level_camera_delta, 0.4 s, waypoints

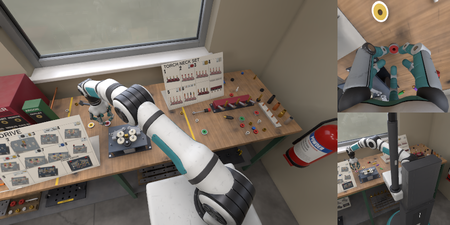R -382 784 550, 0 100 0, 91 0 42, 45, tips 0 -31 147, 30 -10 146, 18 25 146, -18 25 146, -29 -9 147. Base. Camera 1701, 0 80 60, 100 0 0

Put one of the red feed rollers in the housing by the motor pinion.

R498552501501524500500t500500500i500500500m500500500r500500500l500500500 B500500500
